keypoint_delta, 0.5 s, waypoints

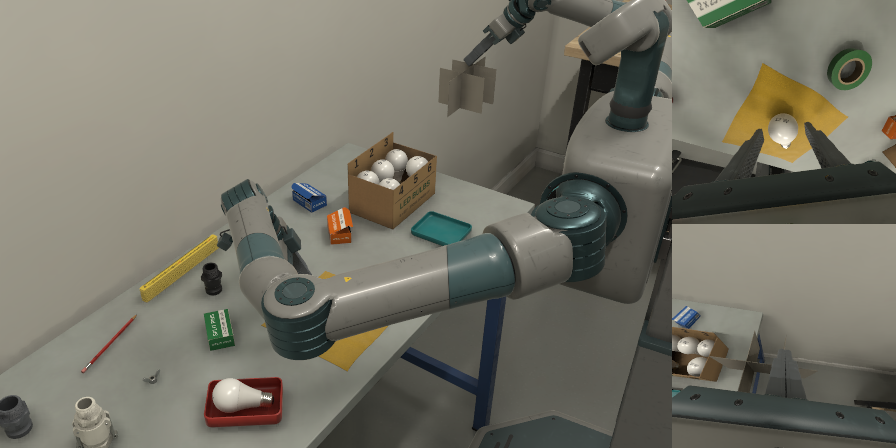R 327 709 1760, -51 77 39, 60 0 80, 0. L -83 934 1096, 42 91 3, -7 0 100, 76. Base. Camera 993, -2 57 82, 100 3 0

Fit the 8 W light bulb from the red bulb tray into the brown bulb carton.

R500500500 L487387472491504499489504499 B500500500
